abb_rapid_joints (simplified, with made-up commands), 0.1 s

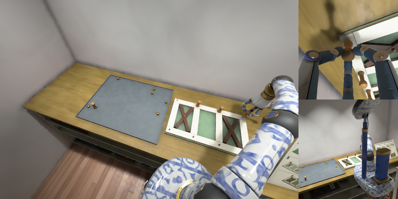R joints 34 70 27 38 -25 76 -147, 642 -280 101, 0 1 -100, -64 77 1, 22, tips 0 -19 146, 17 9 146, -17 9 146. Torso joints 574. Base. Camera 12 176 773, 60 21 -78, 33 -94 0
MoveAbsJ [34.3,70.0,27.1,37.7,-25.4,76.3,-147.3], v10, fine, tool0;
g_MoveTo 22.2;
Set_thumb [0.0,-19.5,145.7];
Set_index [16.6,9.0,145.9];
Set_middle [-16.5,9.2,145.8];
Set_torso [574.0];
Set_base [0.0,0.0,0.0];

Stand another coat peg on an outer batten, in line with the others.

MoveAbsJ [34.5,70.0,27.1,38.6,-25.5,75.3,-147.2], v40, fine, tool0;
g_MoveTo 7.2;
Set_thumb [0.0,-10.4,141.4];
Set_index [5.4,1.5,139.9];
Set_middle [-5.3,2.5,140.5];
Set_base [-0.1,0.2,0.0];
